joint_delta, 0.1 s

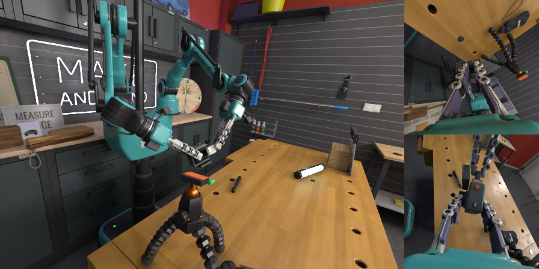R joints 29 47 147 58 88 74, 613 -254 218, 44 73 -53, 90 -36 25, 42. L joints -17 48 122 35 80 78, 647 -163 243, -1 -59 -81, 90 -36 25, 12. Torso joints 341. Camera 950 -692 450, -55 79 -28, 80 59 8

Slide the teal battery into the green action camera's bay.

R500500500501500500490 L494502503500496504489
